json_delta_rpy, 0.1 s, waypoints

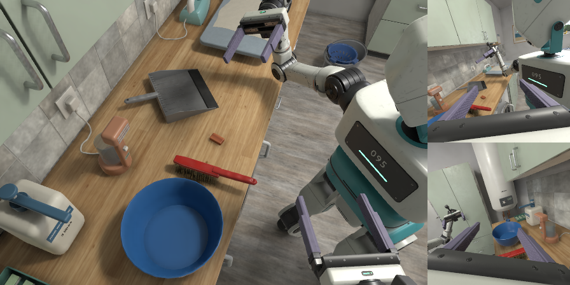R 319 -378 372, 76 63 -16, 53 -75 -41, 108. L 349 56 341, -36 -92 -17, -93 37 -3, 118. Camera 673 179 919, -24 -51 -82, -91 42 0

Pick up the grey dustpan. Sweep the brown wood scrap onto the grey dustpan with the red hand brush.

{"right": {"position": {"x": 19.5, "y": -35.3, "z": -23.9}, "rotation": {"roll": 0.6, "pitch": 0.7, "yaw": 0.2}, "grip": 0.53}, "left": {"position": {"x": 2.5, "y": -22.5, "z": -7.2}, "rotation": {"roll": 3.8, "pitch": -1.4, "yaw": 6.5}, "grip": 0.61}}
